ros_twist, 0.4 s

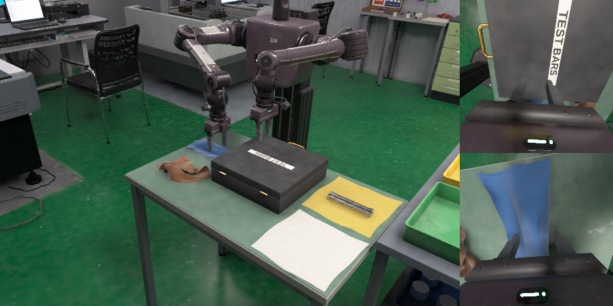R 445 -2 29, 0 0 -100, -100 4 0, 70. L 430 224 148, 0 0 -100, 100 -1 0, 40. Base. Camera 1495 1013 797, -65 -59 -48, -67 74 1

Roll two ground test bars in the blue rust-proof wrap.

right_twist: {linear: {x: 0.001, y: 0.000, z: -0.027}, angular: {x: 0.00, y: 0.00, z: 0.00}}
right_gripper: {position: 0.070}
left_twist: {linear: {x: 0.000, y: 0.000, z: 0.000}, angular: {x: 0.00, y: 0.00, z: 0.00}}
left_gripper: {position: 0.040}
cmd_vel: {linear: {x: 0.000, y: 0.000}, angular: {z: 0.000}}
